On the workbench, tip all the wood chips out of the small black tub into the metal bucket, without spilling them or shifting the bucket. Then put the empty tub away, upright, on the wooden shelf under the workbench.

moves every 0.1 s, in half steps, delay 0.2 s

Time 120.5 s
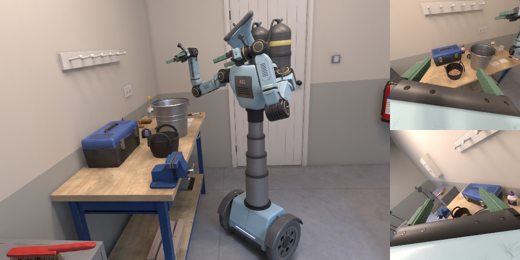C518 R458517721434514426432531567110e501583770 L529523592415527545551527581110e589579547

hold
R500496500 L500496500
R500484500e500484500 L500484500e500484500
R500470500e501470498 L500470500e500470500
R500458500e500458500 L500458500e500458500
R500450500e498450503 L500450500e497450498
R500452500e498452503 L500452500e497452498
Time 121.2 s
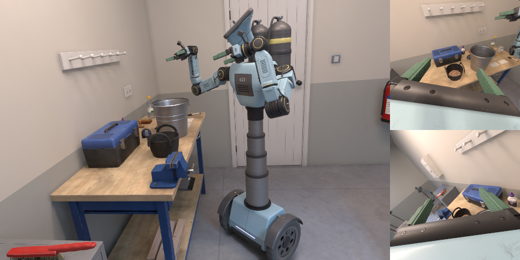C518 R458510721434514426432531567110e501577770 L529517592415527545551527581110e588572547

R500460500e500460500 L500460500e500460500
R500460500e500460500 L500460500e500460500
R500462500e500462500 L500462500e500462500
R500464500e500464500 L500464500e500464500
R500466500e501466498 L500466500e502466501
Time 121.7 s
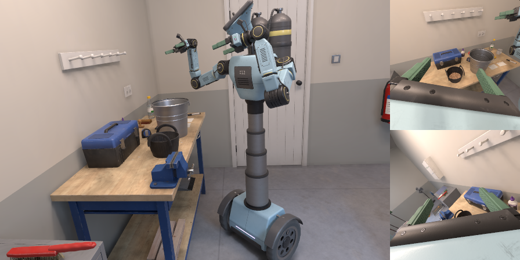C518 R458498721434514426432531567110e500565770 L529505592415527545551527581110e588560547

R500462500e501462498 L500462500e502462501
R500458500e500458500 L500458500e500458500
R500462500e501462498 L500462500e500462500
R500474500e502474497 L500474500e503474502
hold
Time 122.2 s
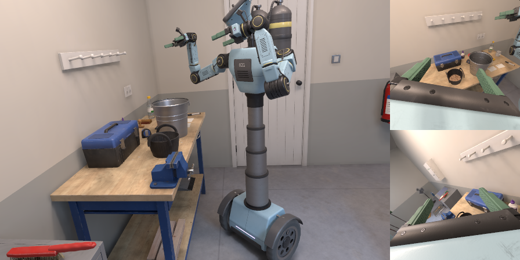C518 R458488721434514426432531567110e501554770 L529494592415527545551527581110e588550547

hold
L500500500
hold
hold
R495490476498490493500
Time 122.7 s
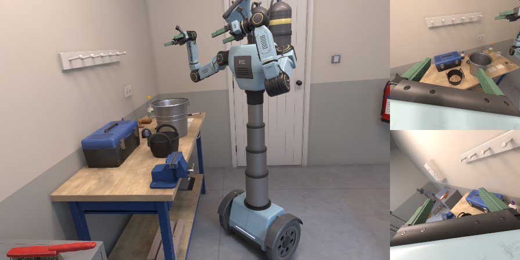C518 R458487721434514426432531567110e501553770 L529493592415527545551527581110e589549547

R490480450496478489500
R486478432494472485500
R484482425493470482500
R484488422493470480500
R484494422493472480500
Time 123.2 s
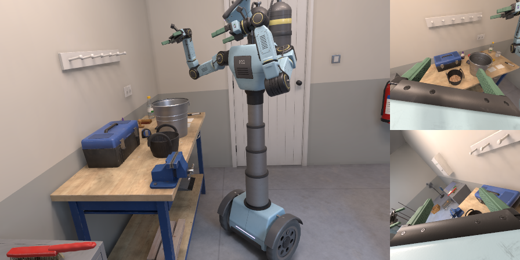C518 R455483707451517414425541551110e498544771 L529493592415527545551527581110e589549547

R483504420490472480500
R482516418489472479500
R482534418488476476500
R482548418487478475500
R481564423484482475500
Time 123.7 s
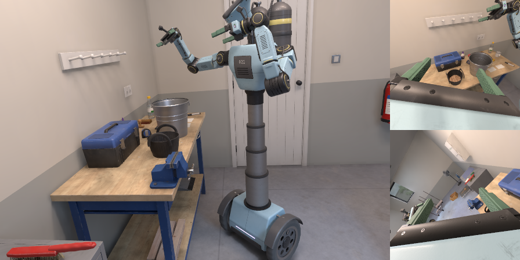C518 R451485685479517404425560527110e496533772 L529493592415527545551527581110e589549547

R483576430484488475500
R487584438482492474500e500514497
R491588443481496476500
R496592449481502476500
R499590454479504474500
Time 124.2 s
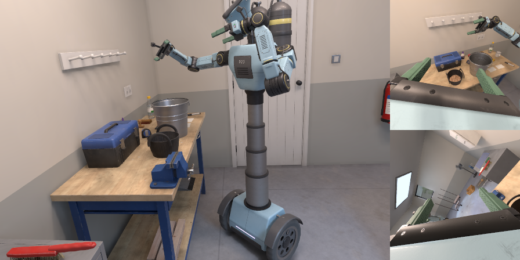C518 R447506666493504400440580507110e495534771 L529493592415527545551527581110e589549547

R504584458479506471500
R509574462477508470500
R514562468478510473500
R519550472478510473500
R522538474479510471500
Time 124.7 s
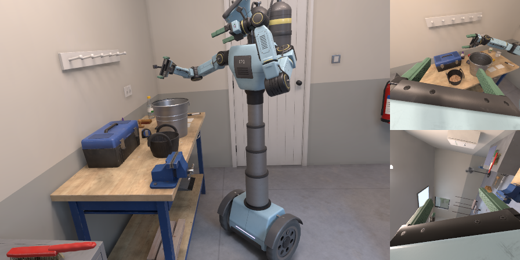C518 R448526655486485402462592492110e498554767 L529493592415527545551527581110e589549547

R524532478479510471500
R526526482479510471500
R528524483480510470500
R528522483480510470500
R528524483480510470460
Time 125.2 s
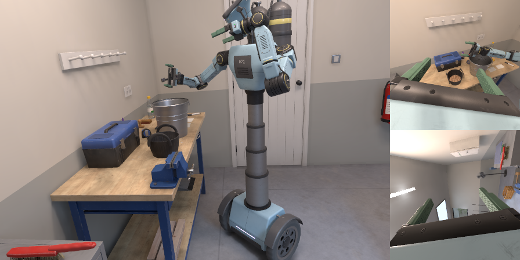C518 R454535649471472409487596475110e506569763 L529493592415527545551527581110e589549547

R526524485483508470460
R526526485484508468460
R524530485485508466470
R521536486485506466500
R516542485488506466500
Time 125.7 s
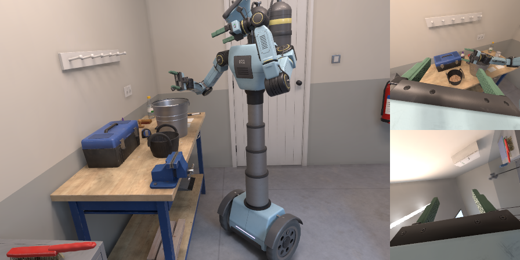C518 R461542644454469417513590459065e514580757 L529493592415527545551527581110e589549547

R515548484491506466500
R514552485492506464500
R510556487493506462500
R508560486495504464500
R504562485498504463500
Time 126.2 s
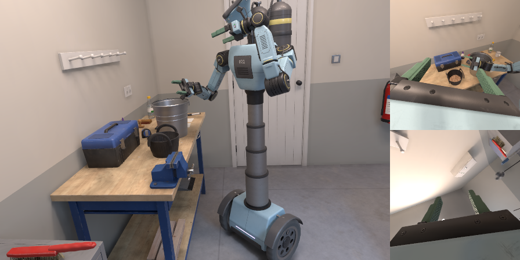C518 R465555641441479422539577449064e522589750 L529493592415527545551527581110e589549547

R502562487499504464500
R502562487501504463500
R502564487503504462500
R501564488505504464500
R501566488505504464500e490500490
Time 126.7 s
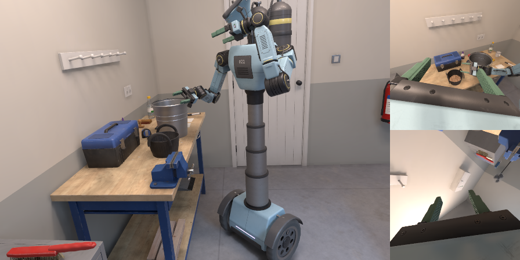C518 R465572637434500425561559447064e525592746 L529493592415527545551527581110e589549547

R501564488505504464500
R500564490508504463500
R500562490508504463500
R500560490509504464500
R500562490509504464500
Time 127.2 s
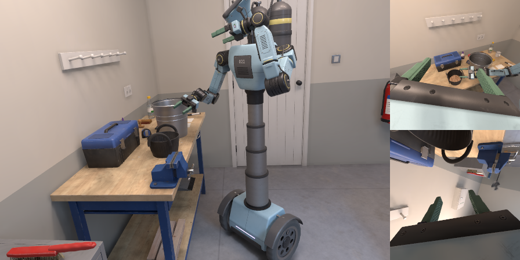C518 R465589633436527428576537447064e522593742 L529493592415527545551527581110e589549547

R500562493511504463500
R500560493512502464500
R499554494511502468500
R499548494510504470500
R501540496509502474500
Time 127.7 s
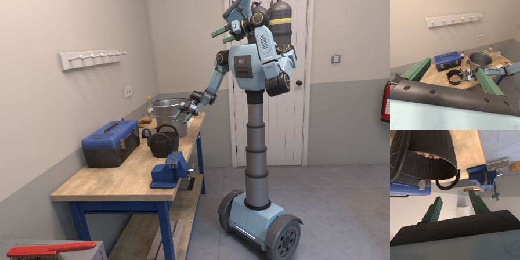C518 R465606631447553434583516447064e517593737 L529493592415527545551527581110e589549547

R500532497507502480500
R498518499506502489500
R501506498502500497500
hold
hold
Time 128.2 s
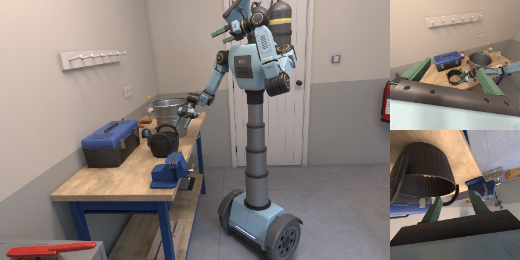C518 R465613630455564438584506446064e514593733 L529493592415527545551527581110e589549547

R491518486
R482538471500498500500
R476548462
R476548462500498500500
R478544466
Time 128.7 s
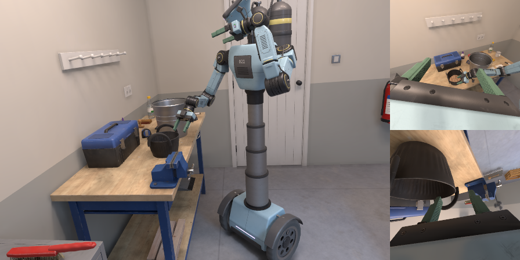C518 R461620625456564437585506447064e514594728 L529493592415527545551527581110e589549547

R482538471
R483532477
R486528479500500500476
R489522482
R491518486
